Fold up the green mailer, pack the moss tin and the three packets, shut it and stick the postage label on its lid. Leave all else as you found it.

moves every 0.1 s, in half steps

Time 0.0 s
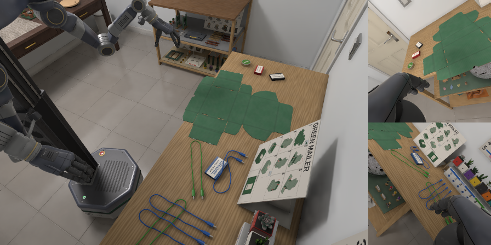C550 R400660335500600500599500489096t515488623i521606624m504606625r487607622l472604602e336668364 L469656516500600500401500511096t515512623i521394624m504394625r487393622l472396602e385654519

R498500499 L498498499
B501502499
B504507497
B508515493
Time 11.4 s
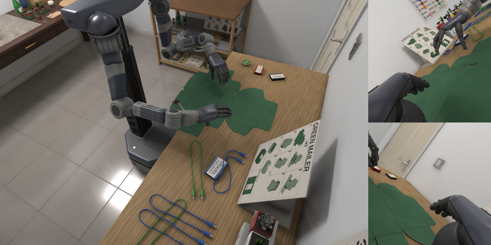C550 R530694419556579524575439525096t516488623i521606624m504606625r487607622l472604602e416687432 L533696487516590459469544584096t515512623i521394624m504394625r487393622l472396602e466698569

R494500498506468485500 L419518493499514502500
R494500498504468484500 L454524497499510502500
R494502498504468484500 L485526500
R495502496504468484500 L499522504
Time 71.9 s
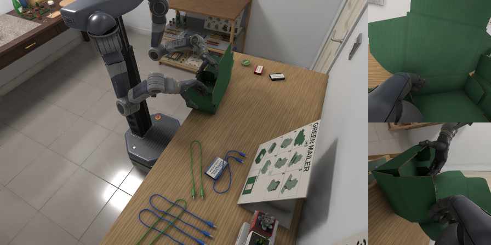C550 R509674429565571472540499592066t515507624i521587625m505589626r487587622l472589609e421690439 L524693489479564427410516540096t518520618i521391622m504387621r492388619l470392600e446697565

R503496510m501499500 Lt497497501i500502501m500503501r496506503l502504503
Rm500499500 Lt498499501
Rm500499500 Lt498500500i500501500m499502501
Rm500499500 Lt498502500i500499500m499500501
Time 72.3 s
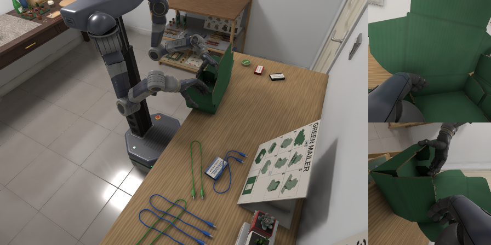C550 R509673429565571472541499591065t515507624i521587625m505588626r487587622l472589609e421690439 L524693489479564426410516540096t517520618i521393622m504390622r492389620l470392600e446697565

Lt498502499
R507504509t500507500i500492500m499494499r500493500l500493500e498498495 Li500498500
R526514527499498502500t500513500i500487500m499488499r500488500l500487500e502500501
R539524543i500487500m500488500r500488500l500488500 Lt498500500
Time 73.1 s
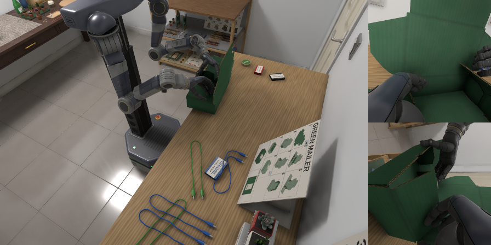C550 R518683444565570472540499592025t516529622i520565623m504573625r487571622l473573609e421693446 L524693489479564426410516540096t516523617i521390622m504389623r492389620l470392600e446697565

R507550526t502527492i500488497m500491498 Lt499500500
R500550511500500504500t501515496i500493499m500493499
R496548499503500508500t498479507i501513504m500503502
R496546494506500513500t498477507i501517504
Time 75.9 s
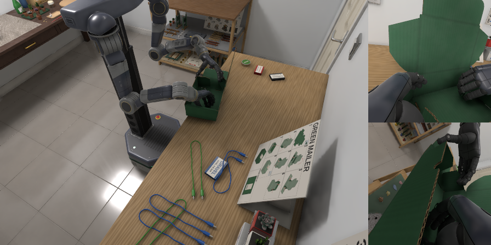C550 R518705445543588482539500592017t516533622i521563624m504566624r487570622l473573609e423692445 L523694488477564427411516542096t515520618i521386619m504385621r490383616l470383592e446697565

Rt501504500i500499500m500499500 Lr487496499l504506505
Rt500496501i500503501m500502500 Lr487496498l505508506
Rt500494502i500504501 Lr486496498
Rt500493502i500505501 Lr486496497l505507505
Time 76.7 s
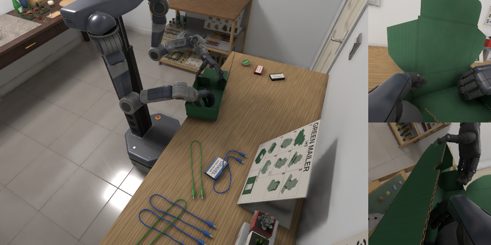C550 R518705444543588482539499592023t515529624i520565624m504569625r487570622l473573609e423692445 L523693488478564427411517542096t515520618i521386619m504385621r489387618l470386596e446697565

Ll506507504
Ri501504501 Lr484492495l506506503
hold
Lr483492494l507505502
R500502504 L501510503r483491494l507504502
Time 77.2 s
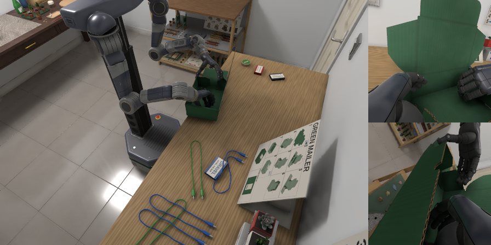C550 R518705444543588482539499592025t516528624i521566624m504569625r487570622l473573609e423692445 L523693488478565427411517542096t515520618i521386619m504385621r489388618l470387596e446697565

R503500510497500501500t499497501i500503501 L499508502500498506500l507504501
R503500514497498503500 L496508500499500504500r483490494l507503501
R505500515497498503500 L496506499499502504500r483489494l508502501
R502504512 L498506499l508502500
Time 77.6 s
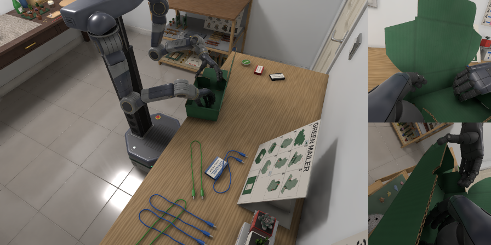C550 R519705447542589481539502592028t514526625i521569625m504569625r487570622l473573609e424692445 L522693488477565427412518544096t515520618i521386619m504385621r486385617l469385595e446697565

R501510507498500499500 Lr484491494l509502500
R500514506 L499506502r485493494
R500516506 Ll510503501
R499516504 L502500501r486493495
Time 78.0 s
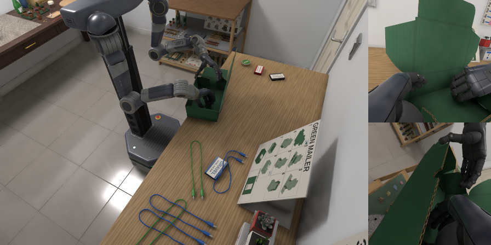C550 R519706448543588480539501592027t514526625i520566624m504569625r487570622l473573609e424692446 L522693487476564427412518544096t515520618i521386619m504385621r486384616l469384594e446697565

R499516502 L500492500l511503501
L499480497r487493496
L500468496r488494496
L498458495r489495496l511502499
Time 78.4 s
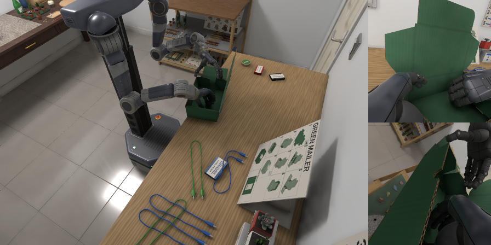C550 R519706448543588481539501592027t514526625i520565624m504569625r487570622l473573609e424693446 L521688487476564427411516544096t515520618i521386619m504385621r481382615l471387596e449697565

L494458493500500500500r498499499l505500499
L494468493r504502501l501499500
Lr506503501l500499500
Lr504503501l499499499
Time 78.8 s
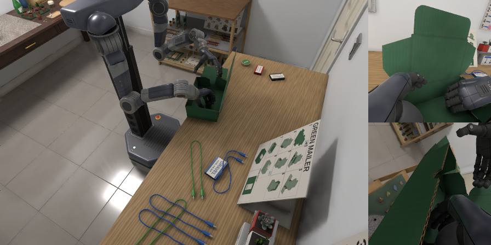C550 R519706448543588481539501592027t514526625i520565624m504569625r487570622l473573609e424693446 L521683486476564427412516544096t515520618i521386619m504385621r486384616l472387596e453698566

Lr503502501l500501500
Li500501501m500502501l500504503
L509500506506508490500t500492505i500509505m500510505r501509505l500513508
L520500514517520479500t500490506i500511506m500512505r500511505l500514508
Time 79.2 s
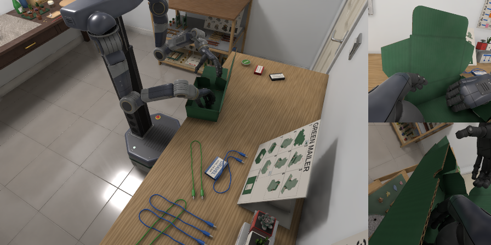C550 R519706448544588481539501592026t514526625i520565624m504569625r487570622l473573609e424693446 L522683487476568431415519548096t515517621i521390622m504391624r488389619l472398604e454698566

L529500520524526473500t500488505i500512505m500511503r500512504
L528500522523526470500t500487503i500511502m500511501r500510501l500507503
L528500522523526470500t500487501i500510501m500512500r500513500l500505502
L527498519525526469500t500495500i500511500m500512500r500512500e568492514
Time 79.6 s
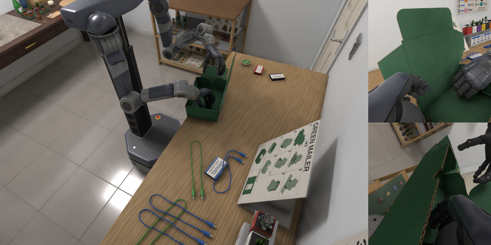C550 R519706448543588481539501592026t514526625i520565624m504569625r487570622l473573609e424693446 L529683492481584449431526568080t515500625i521405626m504406625r488405621l473410609e468697567

L527496517525526469500i500510500m500505500r500511500
L527498517523526470500t500497500i500503500m500505500r500505500
L526496517523526470500i500503500r500503500
L526496517525526471500
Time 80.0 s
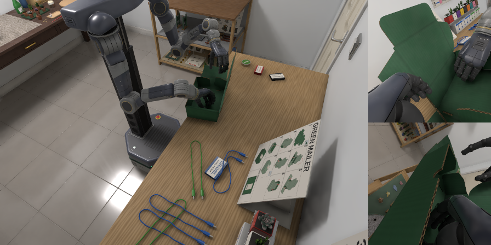C550 R519706448543588481539501592026t514526625i520565624m504569625r487570622l473573609e424693446 L535683497493594468453526584071t515498625i521412626m504412625r488412621l473410609e482695570

L526496517525526471500t500496500
L526496515523526470500m500501500
L523498513523526470500t500497500
L522500511525526471500m500501500
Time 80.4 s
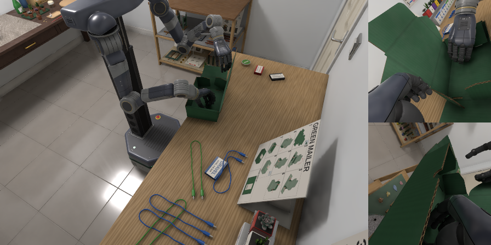C550 R519706448543588481539501592026t514526625i520565624m504569625r487570622l473573609e424693446 L541683501510598485476517596066t515495625i521413626m504413625r488413622l473411609e492690571

L520504510525526471500t501490500i500505500m500503500
L517508507523526470500t501482499i500509499m500505499
L511514504523526470500t500500499i500499500m500499500l499498499
L506522502525526471500t499507500
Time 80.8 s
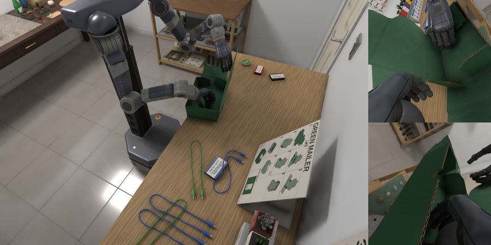C550 R519706448543588481539501592026t514526625i520565624m504569625r487570622l473573609e424693446 L545685503531595498498502600054t515485624i521417626m504415625r488413622l473412610e496688573

L501532498525526471500i500494500
L496540494523526470500m500499500
L484536485519522473500e483508504
L472524474514516480500
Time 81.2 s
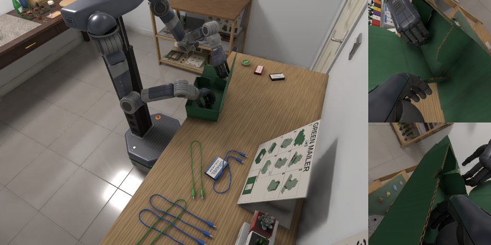C550 R519706448543588481539501592026t514526625i520565624m504569625r487570622l473573609e424693446 L544693501550586506514485598065t514493625i521414625m504413625r488413622l473413610e494689574

L464512460508510490500
L462504448503504497500
L476502441
L493500437
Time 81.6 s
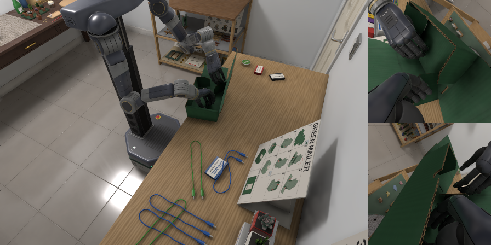C550 R519706448543588481539501592026t514526625i520565624m504569625r487570622l473573609e424693446 L539694490553585507517482597065t514493625i521413625m504414625r488415621l473413610e496688569

L499484470496502499500
L497462518493504497500
L497450551484510491500r499498500
L500450560473516483500
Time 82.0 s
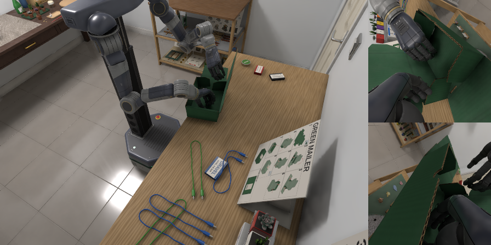C550 R519706448543588481539501592026t514526625i520565624m504569625r487570622l473573609e424693446 L538686493557582496521490597065t514493625i521413625m504413625r487413621l473413610e496688571

L502450559467520480500
L504450555465520480500
L502466538476514484500
L500486515490506492500
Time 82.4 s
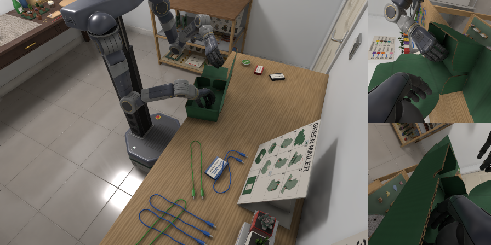C550 R519706448543588480539501592026t514526625i520565624m504569625r487570622l473573609e424693446 L539676503565571472533506594065t514493625i521413625m504413625r487412621l473413610e479694576

hold
L501502498
hold
hold
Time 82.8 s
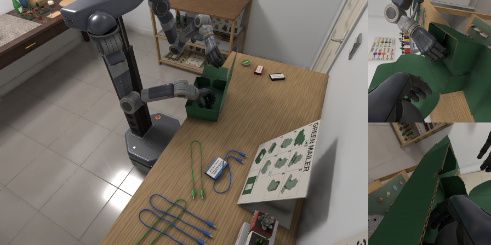C550 R519706448543588481539501592026t514526625i520565624m504569625r487570622l473573609e424693446 L539677502565570472533506594065t514493625i521413625m504413625r487412621l473413610e479695576

L500508528490506513500
L499518558479514526500
L499520568474518528500
L499520566474518528500
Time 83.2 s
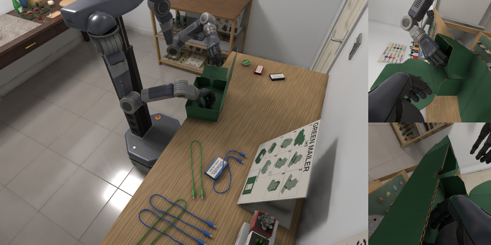C550 R519706448543588481539501592026t514526625i520565624m504569625r487570622l473573609e424693446 L539680513549575455540526588065t514493625i521413625m504413625r487412621l473413610e473696576

L499520566473516530500
L498520564473516530500
L496520563475518531500
L496522563475518531500
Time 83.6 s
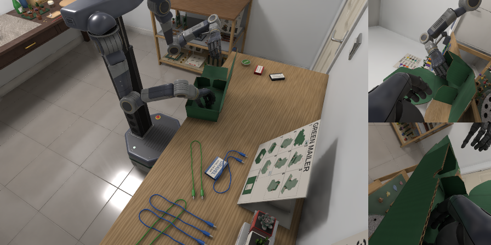C550 R519706448543588481539501592026t514526625i520565624m504569625r487570622l473573609e424693446 L537684525528573438541549576065t514493625i521413625m504413625r487412621l473413610e472696578

L497528557474518528500e509492521
L496538548474518528500
L495552535475516529500
L494566521475516529500
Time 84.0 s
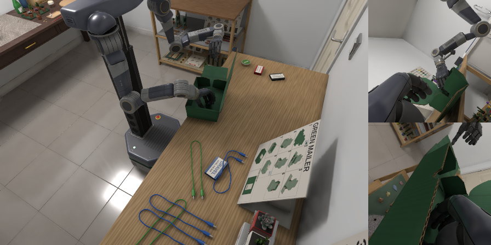C550 R519706448543588481539501592026t514526625i520565624m504569625r487570622l473573609e424692446 L535694536502560420536575556065t514493625i521413625m504413625r487412621l473413610e474694581

L494578510475518529500
L494584500477516525500e529488518
L493582486486510518500e525490514
L490570477496504509500e514496501
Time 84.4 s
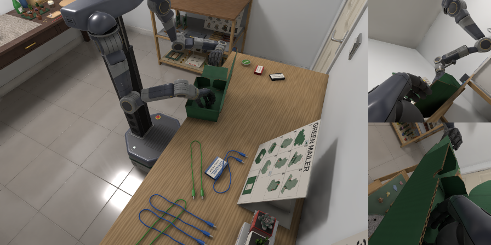C550 R519706448543588481539501592026t514526625i520564624m504569625r487570622l473573609e424693446 L534711535484546413527587541065t514493625i521413625m504413625r487412621l473413610e480692584

L485542462
L486510454503500499500
L495468464508498490500
L504434478515496484500
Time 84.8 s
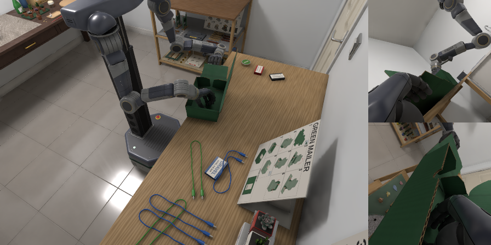C550 R519706448543588481539501592026t514526625i520564624m504569625r487570622l473573609e424693446 L532710527487550415531584545065t514493625i521413625m504413625r487412621l473413610e478694581

L512422481522492478500
L514424475524490473500
L514430471525488469500
L513438467525488469500
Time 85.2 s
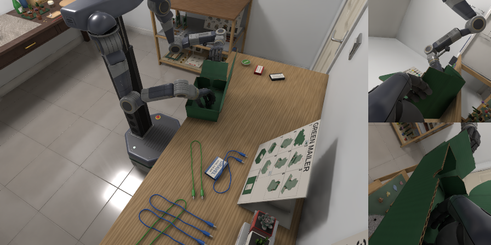C550 R519706448543588481539501592026t514526625i520564624m504569625r487570622l473573609e424693446 L536695522505567426542566562065t514493625i521413625m504413625r487412621l473413610e475694580

L510444465525486469500
L506450464523484468500e502498505
L502454462523484468500
L500458461523482468500
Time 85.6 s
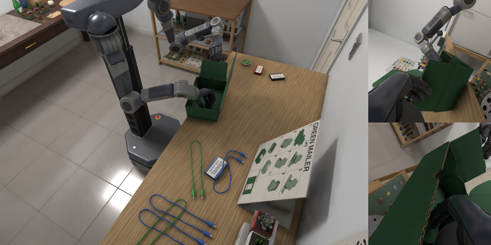C550 R519706448543588481539501592026t514526625i520564624m504569625r487570622l473573609e424693446 L539684514530575441547542578065t514493625i521413625m504414625r487412621l473413610e476694581

L496462457523480470500
L494466455525480471500
L493470454524478473500
L491472451523476475500m499499500
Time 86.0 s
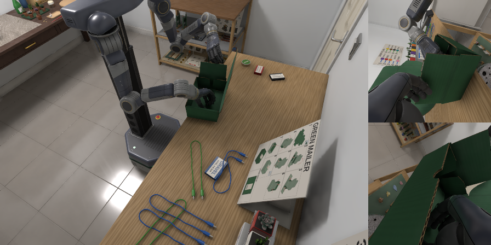C550 R519706448543588481539501592026t514526625i520564624m504569625r487570622l473573609e424693446 L538677506554575463539517590065t514493625i521413625m504414625r487412621l473413610e479693580

L488474450525474475500
L489478452522476477500
L493486469512484486500
hold
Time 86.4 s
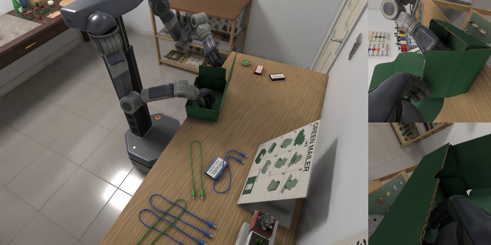C550 R519706448543588481539501592026t514526625i520565624m504569625r487570622l473573609e424693446 L537673498568571481527500596065t514493625i521413625m503414625r487412621l473413610e488691578

hold
hold
L500512485t501497500i500503500m501503500r500504500l500500499
L496522468t501496500m501501500l500501499
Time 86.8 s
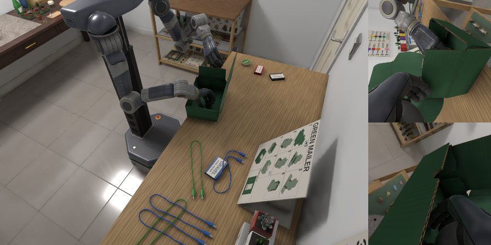C550 R519706448543588480539501592026t514526625i520564624m504569625r487570622l473573609e424693446 L537675496568571481527500596062t515492625i521415625m504415625r487414621l473415610e488691577

L488526450t501485499i500508500m501504500l500500499
L484528438t501475496i500514499m500507499l499498499
L484542442t500502500i500499500m500501500
L487554458i500495500m500497500
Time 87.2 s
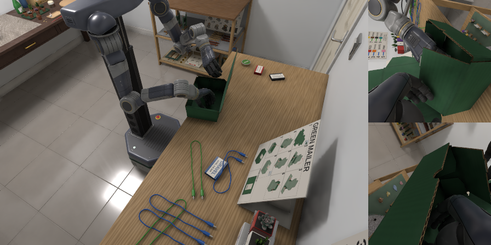C550 R519706448543588481539501592026t514526625i520565624m504569625r487570622l473573609e424693446 L535682485568571481527500596042t515479624i520425625m504420625r487416621l473417611e487692573

L490554477502502501500i501488501m500495501
L496550490503502503500i501489500m500498500
L502546501503500508500i501491500
L504542506502500512500i502494500
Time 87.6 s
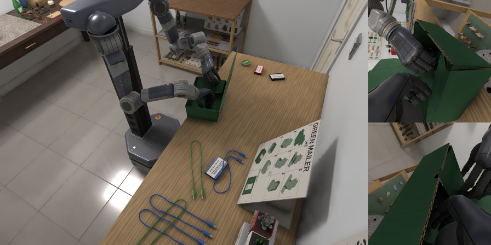C550 R519706448543588481539501592026t514526625i520565624m504569625r487570622l473573609e424693446 L534693483565574481527500596060t515490625i520413625m504417625r487416621l473417611e480695572

L504528506503500508500
Li502501500
Li501503500
L499500502500500500500i501504501
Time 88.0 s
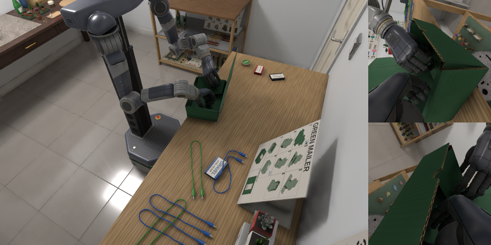C550 R519706448543588481539501592026t514526625i520565624m504569625r487570622l473573609e424693446 L534695483563575482527500596061t515490625i521411625m504417625r487416621l473417611e479695572

Li501505501
Li501505501
Li501505500
Li501506500
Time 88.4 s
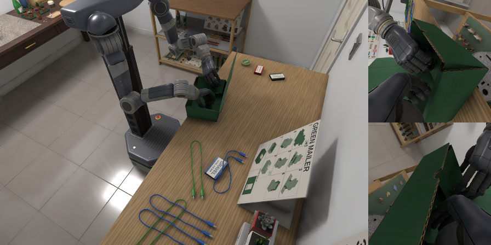C550 R519706448543588481539501592026t514526625i520565624m504569625r487570622l473573609e424693446 L534695483563575482527500596060t515490625i522414626m504417625r487416621l473417611e478695572

L500504500501500503500t500496500i500499500m500504500r500504500l499496498
L500522500506500513500t500495500i500498500m500505500r500505500l499497498e522494504
L499538497507500525500r500505500l499497498e533490504
L500542496508500529500t500496500i500499500m500505500r500505500l499497498
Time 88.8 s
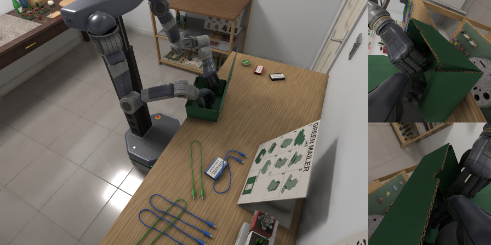C550 R519706448543588481539501592026t514526625i520565624m504569625r487570622l473573609e424693446 L533701483553583484527501596055t515486625i521412626m504420625r487421622l473417611e482694573

L501536496509500525500t500496500i500499500m501500500r500505500l499497498
L502522501507500516500t500496500m501500500r500505500l499497498
L501508503t500496500m500499500r500505500l499492498
L502502505t500496500i500499500r500502500
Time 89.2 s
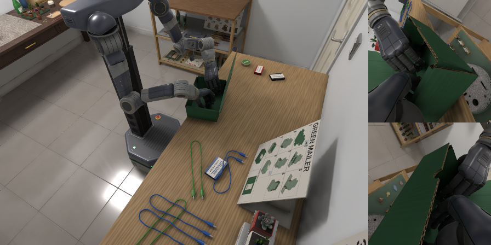C550 R519706448543588481539501592026t514526625i520565624m504569625r487570622l473573609e424693446 L533705483545589487527500596051t516481625i521411626m504419625r487426622l473414610e487692572

L501500507t499496500r501500500
L501498507t499496500
L501498507t500496500i500499500m500501500
Lt500496500m500501500r500501500
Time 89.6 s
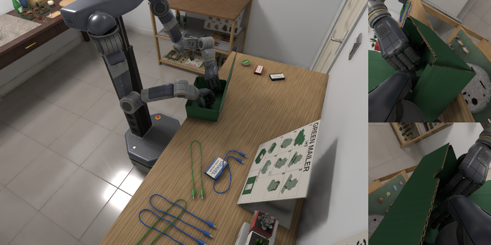C550 R519706448543588481539501592026t514526625i520565624m504569625r487570622l473573609e424693446 L534705484545589488527500596048t515476625i521410626m504417625r488423622l472410609e486693573

Lt500496500m500501500r500501500
Lt500497500i500499500m500501500
Lt500497500m500501500
Lt500497500m500501500
Lt500497500i500499500
Lt500497500
Lt500497500i500499500r500501499
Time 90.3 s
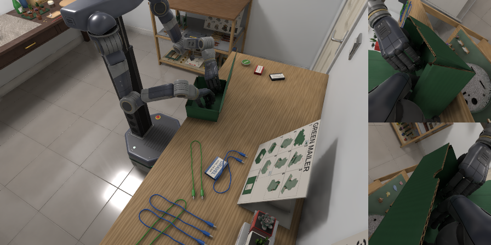C550 R519706448543588481539501592026t514526625i520565624m504569625r487570622l473573609e424693446 L534705484545589488527500596042t515470625i521408626m504417626r487422622l472410609e486693573

Li500499500
Lt500498500
Lt500498500i500499500m500501500r500501500
Lt500497500i500499500r500501500
Lr500501500
Lt499497500i500499500r500501500
Lt500501500r500495500
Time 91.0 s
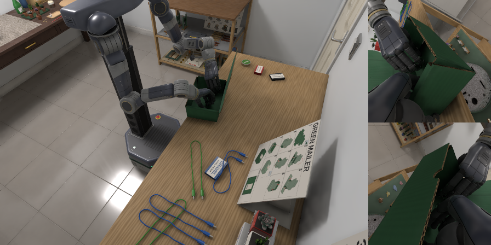C550 R519706448543588481539501592026t514526625i520565624m504569625r487570622l473573609e424693446 L534704484545588488527500596039t515466625i521407626m504416626r487422622l472410609e486693573

L500496500t501490496i499505500m500504499
L500494500t502478490i499513500m500508498l500501500
L499492502t503469485i499518500m501511498r500498500
L498490499t503473487m501511498r500501500l500502500
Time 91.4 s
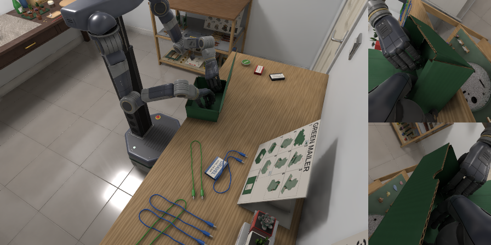C550 R519706448543588480539501592025t514526625i520562623m504569625r487570622l473573609e424693446 L534704485545589488527499596020t517455621i520419626m504421625r487417622l472411609e486692573

Lt502475488i500510499m500510498r500505500l500502501
Lt501480491i500510499m500511498l500503501
L493494495i500510498m500511497r500505499
Lt500481491m500511498r500505499l501500500
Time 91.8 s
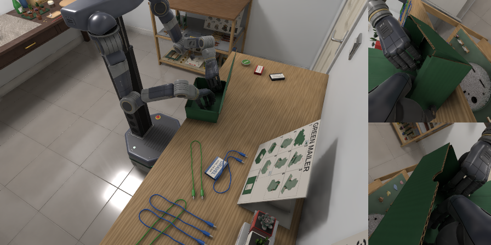C550 R519706448543588480539502592024t514526625i520560623m504569625r487570622l473573609e424693446 L534704485545589488527499596012t517452621i521423626m504425624r487422621l472414610e487692573

L494496498t500479490i500509498m500511498l500499500
Lr500504500
L495496496t501478489m500511497r500503500l500499500
Lt501477488i500509498m500512496r500503500
Lt501476488i500510498m500513496r500503500
L497498497
Lr500503500
